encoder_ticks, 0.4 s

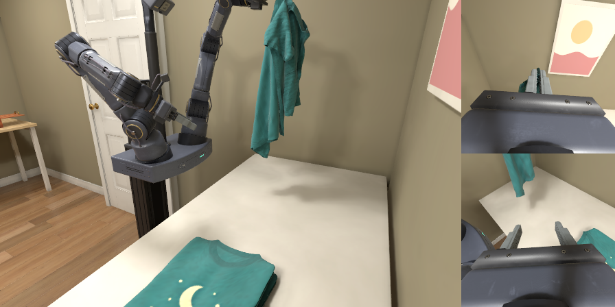R joints -21 -20 -42 123 27 52 -91, 359 -248 381, 52 63 -57, 77 -64 0, 70. L joints -47 15 0 59 -70 53 45, 548 79 797, 100 0 -10, 0 -100 0, 6. Torso joints 585. Base. Camera 897 -923 580, -46 82 -34, 87 49 -1
1804,1821,1573,3444,2353,2644,1018,70,1519,2215,2050,2724,1249,2646,2563,6,585,0,0,2048

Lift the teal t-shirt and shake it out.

1804,1821,1573,3443,2353,2644,1018,70,1515,2193,2037,2792,1215,2620,2620,4,585,0,0,2048
